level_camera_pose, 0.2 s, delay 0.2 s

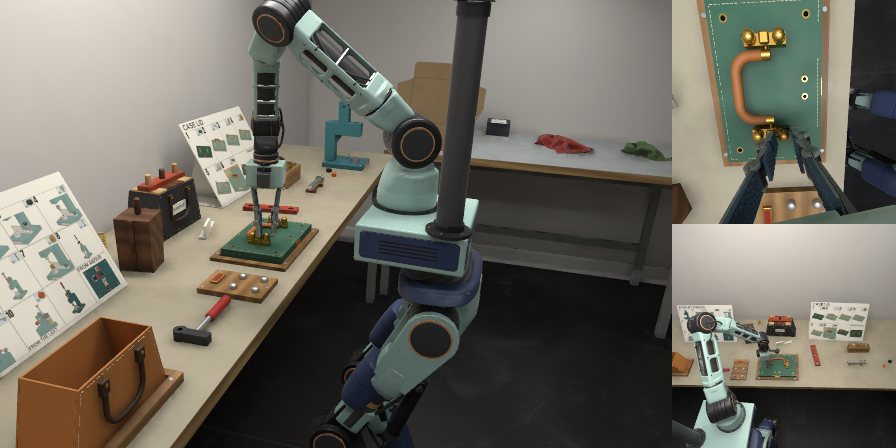R -164 558 1438, 0 100 0, 100 0 -5, 24. Base. Camera 638, 1 35 94, 100 -4 0
R459640609500600500600500495024 B500500500

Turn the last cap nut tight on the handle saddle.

R459639609500600499562500579024
